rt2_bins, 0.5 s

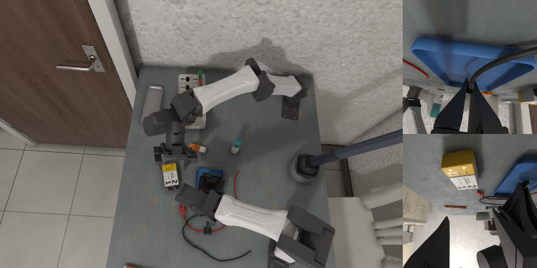R 461 115 101, -12 74 -67, -94 -30 -16, 75. L 329 147 20, 2 -68 -74, 100 2 0, 9. Camera 351 350 988, 4 -39 -92, -98 -19 4

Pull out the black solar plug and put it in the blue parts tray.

0 128 128 128 128 128 128 0 129 127 126 128 126 128 125
